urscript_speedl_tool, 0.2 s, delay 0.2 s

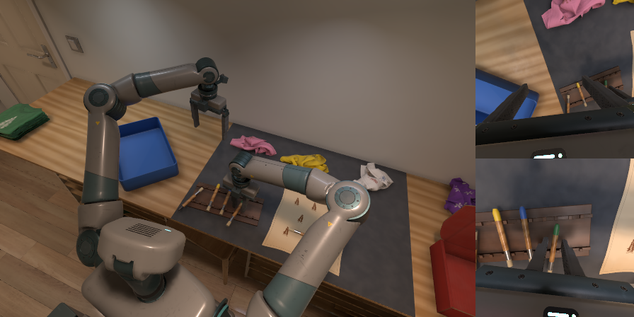R 37 890 545, 0 100 0, 87 0 -49, 31. L -88 693 782, 0 100 0, 85 0 -52, 128. Base. Camera 1820, 3 74 67, 100 -3 0

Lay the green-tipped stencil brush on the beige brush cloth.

speedl(in_tool([-0.002, -0.005, -0.001, 0.00, 0.00, 0.00]), a=5) # right
rq_move(201) # right
speedl(in_tool([0.000, 0.000, 0.000, 0.00, 0.00, 0.00]), a=5) # left
rq_move(0) # left
set_base([0.000, 0.000, 0.00])
